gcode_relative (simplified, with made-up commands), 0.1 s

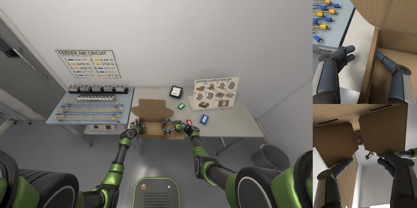R 537 -63 885, -1 99 -10, -99 0 13, 56, tips 0 -37 145, 12 35 146, -12 38 147. L 578 164 844, 73 17 -67, 12 -98 -13, 49, tips 0 35 145, 12 -31 147, -12 -31 147. Base. Head 0 52. Camera 105 -1 1736, 61 0 -79, 0 -100 0

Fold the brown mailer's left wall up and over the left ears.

T1 G91 G1 X0.4 Y0.0 Z2.0 A0.0 B0.0 C0.0 S59.7
T2 G91 G1 X2.2 Y-0.5 Z-1.2 A0.0 B0.0 C-0.6 S45.1
T2 M100 (index) 0.0 2.0 0.0
T2 M100 (middle) 0.0 1.8 0.0
